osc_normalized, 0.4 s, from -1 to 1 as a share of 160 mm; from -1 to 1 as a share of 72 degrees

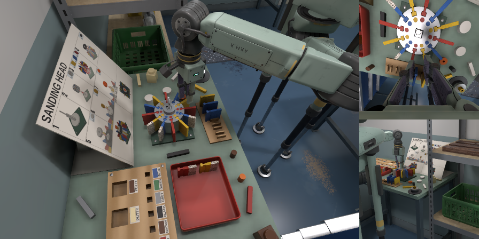R 664 -80 924, 0 0 -100, -13 -99 0, 22. Base. Camera 939 286 1392, -34 -51 -79, -83 56 0

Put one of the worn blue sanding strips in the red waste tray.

[0.106, 0.251, -0.024, -0.004, 0.000, -0.488, 0.63, 0.000, 0.000, 0.000]
